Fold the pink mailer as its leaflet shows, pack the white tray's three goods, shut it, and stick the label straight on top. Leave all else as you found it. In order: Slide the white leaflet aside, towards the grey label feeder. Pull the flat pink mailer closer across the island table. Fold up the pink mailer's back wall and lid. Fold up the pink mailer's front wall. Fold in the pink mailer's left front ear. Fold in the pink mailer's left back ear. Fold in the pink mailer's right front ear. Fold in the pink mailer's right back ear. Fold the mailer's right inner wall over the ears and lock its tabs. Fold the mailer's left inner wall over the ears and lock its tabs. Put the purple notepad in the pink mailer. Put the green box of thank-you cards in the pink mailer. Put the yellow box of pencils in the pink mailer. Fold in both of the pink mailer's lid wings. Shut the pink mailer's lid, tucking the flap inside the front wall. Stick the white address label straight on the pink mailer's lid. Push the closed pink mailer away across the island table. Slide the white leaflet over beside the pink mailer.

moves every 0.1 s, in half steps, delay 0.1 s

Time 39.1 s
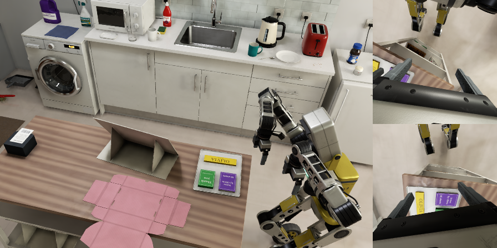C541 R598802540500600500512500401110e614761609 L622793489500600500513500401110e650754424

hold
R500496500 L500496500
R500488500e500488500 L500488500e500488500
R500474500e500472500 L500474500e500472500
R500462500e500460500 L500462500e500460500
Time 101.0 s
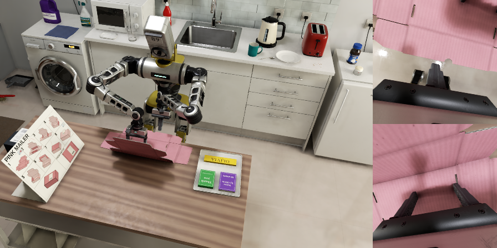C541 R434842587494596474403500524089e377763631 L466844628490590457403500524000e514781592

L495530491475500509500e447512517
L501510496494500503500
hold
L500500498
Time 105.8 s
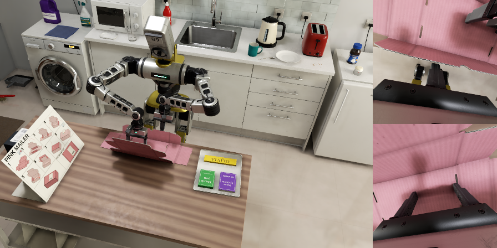C541 R434842587493596474403500524089e377764630 L470834615489597478403495523000e537766591

L546514488513502510500
L575524482520504517500
L585526479523504521500e667512580
L582524476522504519500
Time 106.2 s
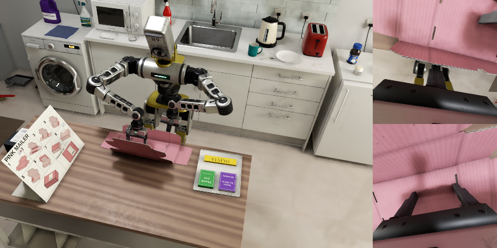C541 R434842587493596474403500524089e377764630 L481838612481597488404484524000e555768597

L571520469515502512500
L552512456507502505500
L524494439
L495480427
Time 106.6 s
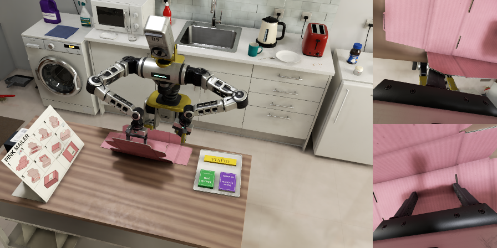C541 R434842587493596474403500524089e377764631 L494841605473596498406474524000e578769613

L473480432
L455484446e455482458
L440486464
L436488480500500502500
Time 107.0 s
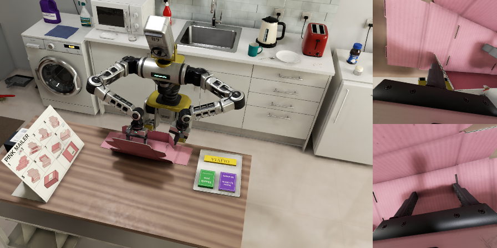C541 R434842587493596474403500524089e377763630 L488836592473596498406474524000e573766608

L442490496501500504500
L453494508503498506500
L462498515503498508500
L467502518501500508500
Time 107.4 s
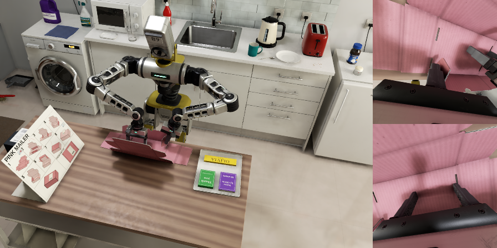C541 R434842587493596474403500524089e377763630 L477834592470595499407471523000e563765601

L470506526501500508500
L474510531501500508500
L479512534503500506500
L486512530503500504500
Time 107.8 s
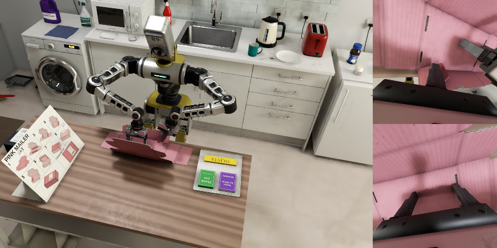C541 R434842587493596474403500524089e377763630 L471836598465594499409466523000e561767600

hold
L499504504
hold
hold
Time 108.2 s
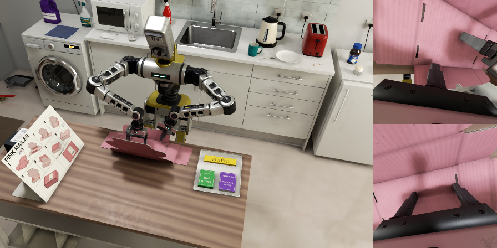C541 R434842587493596474403500524089e377763630 L469837602463593500409464523000e560769599

hold
L506500487500500498500
L523492463499500494500
L542488445497500490500e519478513
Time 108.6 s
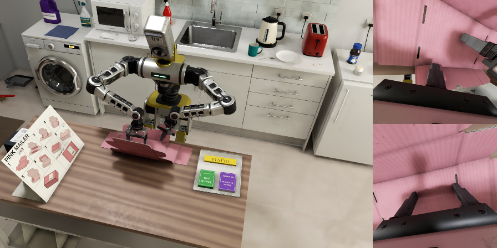C541 R434842587493596474403500524089e377763630 L471836600464593500409465523000e560768599

L557494447496500485500
L569500455496500487500
L570498455497502494500
L563494450494504499500
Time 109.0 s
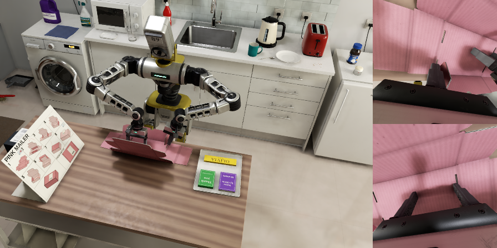C541 R434842587493596474403500524089e377763630 L483835590472596497407474524000e566765603

L542494443485510504500
L525496435475516507500
L514496423466520510500
L511494417462524511500
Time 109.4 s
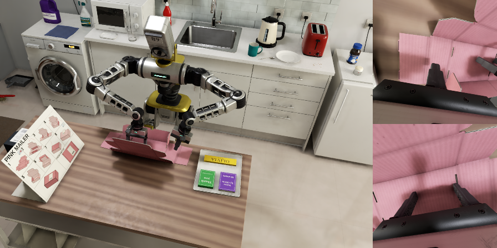C541 R434842587493596474403500524089e377763630 L492833577468594487410474535000e574766610

L509496416462524513500e516504516
L506502424466520512500e511504509
L498512441475514507500
L487526458485508504500
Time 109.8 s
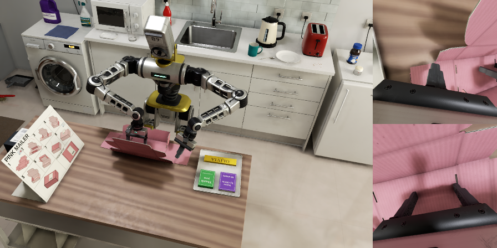C541 R434842587493596474403500524089e377763630 L494833561457585470419479555000e577767612

L478542469494504503500
L473544478498502502500
L471526492
L475506507
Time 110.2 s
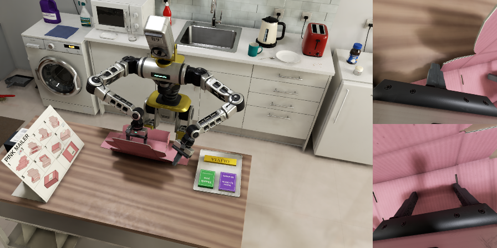C541 R434842587493596474403500524089e377763630 L489840555455583467422480559000e573771608

L487492521
L487486537
L484482546
L477482553
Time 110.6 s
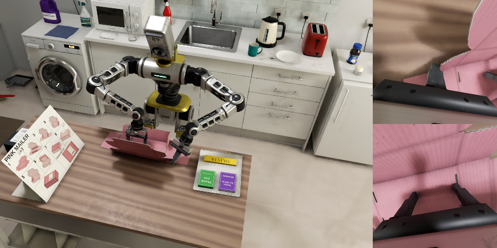C541 R434842587493596474403500524089e377763630 L488838560456583466421481558000e573771609

R497524504 L464486556
R500524502 L463490550e491492491
L462488545
L455488536500500500500
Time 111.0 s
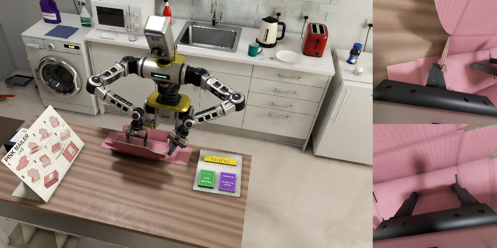C541 R434842587493596474403500524089e377763630 L482835571455583467422481559000e573770609

L449494523
L448500511498500502500
L452506500496500503500
L455510490496498503500
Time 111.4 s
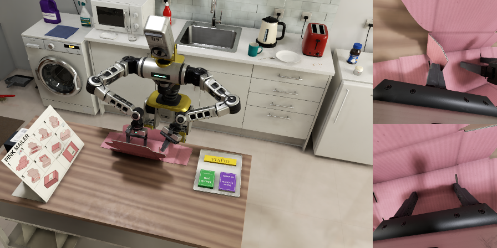C541 R434842587493596474403500524089e377763630 L472834575454582465421481559000e567771604

L458512482
L463516477497500504500
L469518474496500503500e474510486
L479516477e477506489
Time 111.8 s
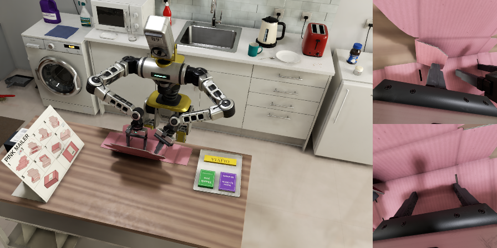C541 R434842587493596474403500524089e377763630 L463836572453580463421481559000e559774599

Le489502494
L497504494500500502500
hold
hold
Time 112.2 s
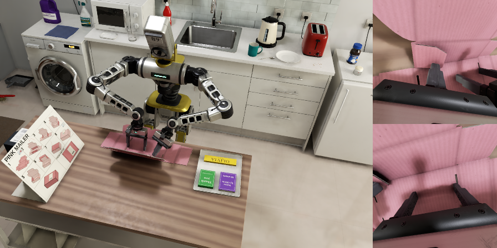C541 R434842587493596474403500524089e377763630 L461838570452579462422481559000e556775598

hold
L509498505502500498500
L536486521504500497500
L563478528507502495500
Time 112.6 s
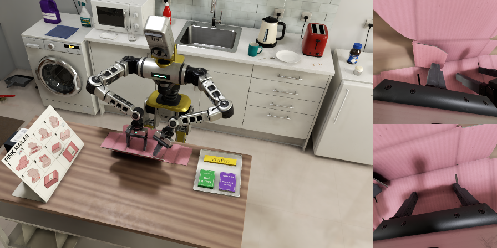C541 R434842587493596474403500524089e377763630 L463837571452580463421481559000e557774598

L579482516507502495500
L580484502507502495500e567472545
L573474497
L561454496
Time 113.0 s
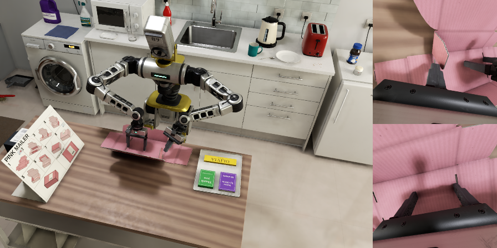C541 R434842587493596474403500524089e377764630 L479832574455583466421481559000e570770606

L555430497
L543426498
L522456499
hold
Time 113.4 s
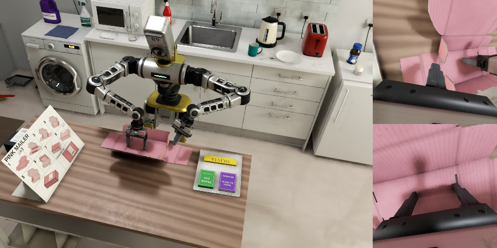C541 R434842587493596474403500524089e377764630 L490818574455582466421481559000e581765617

L499502496
hold
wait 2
L499504494
hold
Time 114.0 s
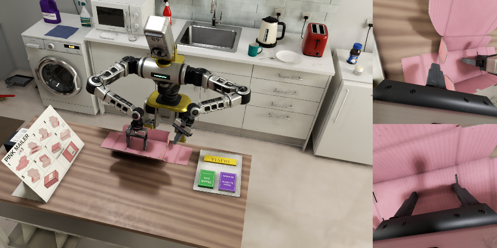C541 R434842587493596474403500524089e377764630 L490818574455583467422481559000e581765617

hold
L499502496
hold
R499522504502498500460
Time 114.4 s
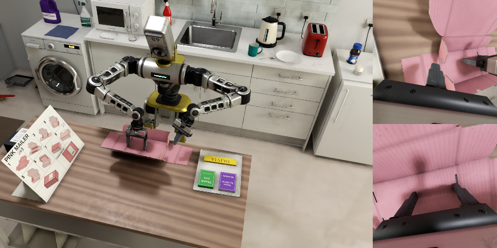C541 R434842587493596474403500524089e377764630 L489818573455583467421481559000e581765617

R499494508502498500460 L487490508507492491500
R498454516502498500460 L471476524517480480500
R496418518498498500460 L453474532519474476500e426452434
R495410520498500498460 L447484533515476478500e410452434
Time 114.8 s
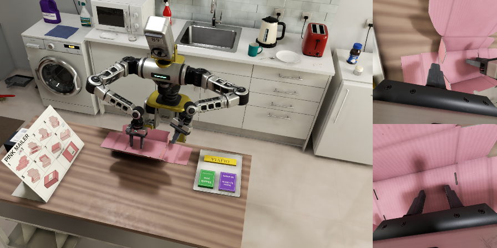C541 R434838589493597476403499524049e376761631 L487816575463587469417483552000e576762612

R491432525503500496481 L437498532515478478500e396464434
R484458530505500495500 L423508532515480480500e377474437
R467474548509500489500 L419516534515482482500
R454482571512500483500 L425520531512484483500
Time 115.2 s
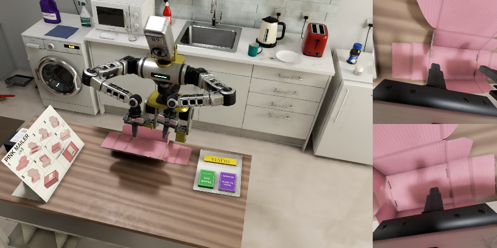C541 R432823594496597476403502523000e371753637 L473815582482595475407492536000e554754598

R447484582515500480500 L442530525510486487500
R444486585517498480500 L459540517507490493500
R455494579515498480500e437510595 L477560509504494497500
R471504569511498481500e453514583 L487578504
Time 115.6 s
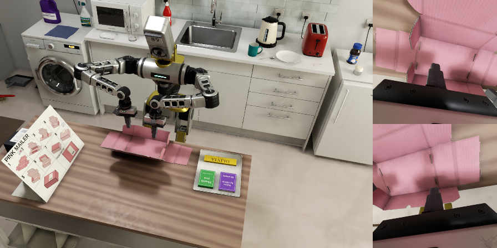C541 R421820610510599486404513524000e355755654 L460821588494598481403499526000e534754592

R485520567511498479500 L496584501
R494534574511496475500 L500578500500500500500
R497542566507498477500 L500560500
R500544546504498486500 L500542502
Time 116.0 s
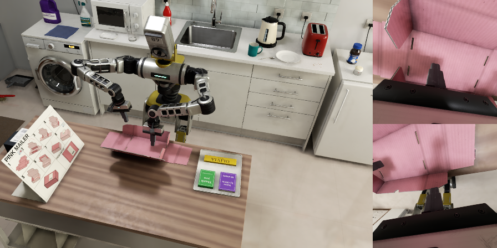C541 R417823625526596494406526523000e346761671 L459837588495598482403500525000e530763590

R499558522500500498500 L500530500
R495576505495502505500 L500524498
R493570489491504511500 L500526498
R491546473486506514500
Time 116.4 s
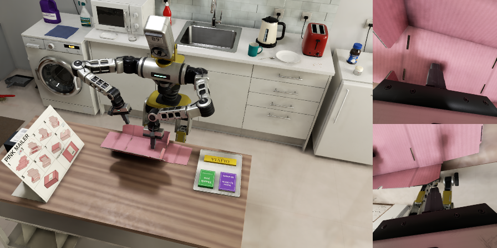C541 R417835632530595493408530523000e344767677 L459842589495598481403499525000e529766590

R486514450487504510500e506496472
R475488432
R480476421
R498474421
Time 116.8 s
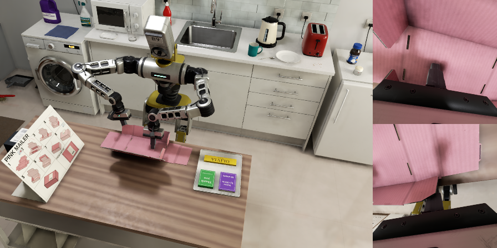C541 R414840623523596485406526523000e345767672 L459842589495598481403500525000e529766590

R523476430
R542480443
R550486460500502498500
R548490474499502494500
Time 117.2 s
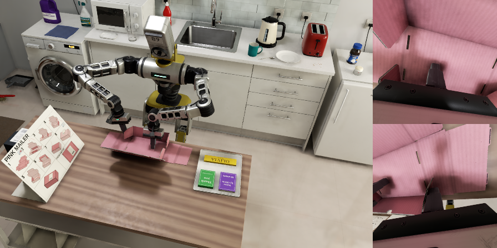C541 R418835609523596485406526523000e350765660 L459842589495598481403500525000e529766590

R542496487497500492500e513496478
R541502497497500492500 Le496506499
R540506505499500494500
R537510511499500494500
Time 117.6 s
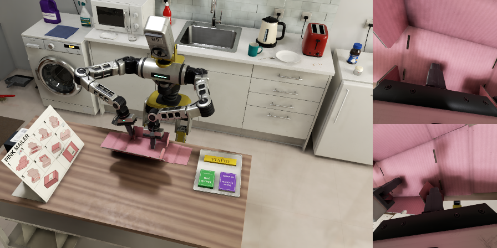C541 R427834606527595484408530523000e354765653 L459842589495598481403500525000e529766590

R534512517499500492500
R530516520499500492500
R520514515
hold
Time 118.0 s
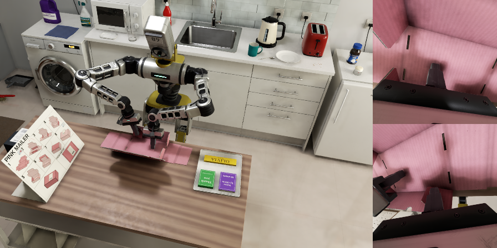C541 R435836610532593483409535523000e355767651 L459842589495598481403500525000e529765590

hold
hold
hold
hold
R480494485502500502500
